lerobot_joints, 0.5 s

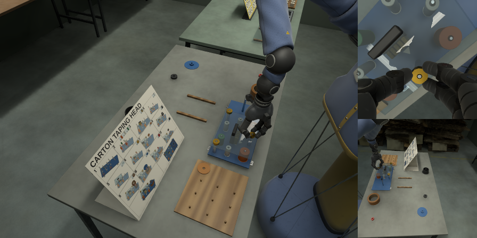R joints 122 8 -121 130 -52 10 1, 505 51 98, 0 -1 -100, -91 -42 1, 15, tips 0 -19 176, 15 17 178, -15 19 178. Torso joints 647. Base. Camera 760 756 903, 5 -69 -73, -100 -8 0
{"j1.pos": 122.1, "j2.pos": 8.4, "j3.pos": -120.9, "j4.pos": 129.6, "j5.pos": -51.7, "j6.pos": 10.1, "j7.pos": 0.9, "grip.pos": 10, "thumb_x.pos": 0.0, "thumb_y.pos": -18.9, "thumb_z.pos": 176.1, "index_x.pos": 15.2, "index_y.pos": 17.2, "index_z.pos": 177.6, "middle_x.pos": -15.2, "middle_y.pos": 19.4, "middle_z.pos": 178.4, "t1.pos": 646.8, "forward.pos": 0.0, "left.pos": 0.0, "turn_left.pos": 0.0}

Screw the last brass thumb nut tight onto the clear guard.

{"j1.pos": 119.7, "j2.pos": 9.9, "j3.pos": -118.5, "j4.pos": 129.6, "j5.pos": -54.9, "j6.pos": 9.2, "j7.pos": 53.5, "grip.pos": 0, "thumb_x.pos": 0.0, "thumb_y.pos": 0.9, "thumb_z.pos": 167.3, "index_x.pos": 15.2, "index_y.pos": 2.4, "index_z.pos": 171.7, "middle_x.pos": -15.2, "middle_y.pos": 0.7, "middle_z.pos": 171.3, "t1.pos": 647.6, "forward.pos": 0.0, "left.pos": 0.0, "turn_left.pos": 0.0}
